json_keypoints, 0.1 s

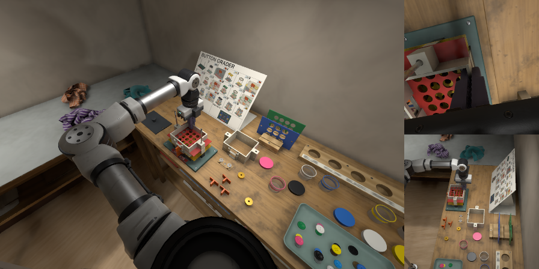R 753 148 97, 0 0 -100, 83 -55 0, 3. Base. Head 10 47. Camera 248 13 593, 67 11 -73, 17 -99 0
{"arm": {"points": [753.2, 148.1, 216.8, 743.2, 154.4, 96.8, 762.7, 141.5, 96.8]}, "base": [0.0, 0.0, 0.000], "head": [0.169, 0.822]}

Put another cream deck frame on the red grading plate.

{"arm": {"points": [753.3, 147.8, 216.8, 737.0, 158.5, 96.8, 769.0, 137.3, 96.7]}, "head": [0.172, 0.821]}
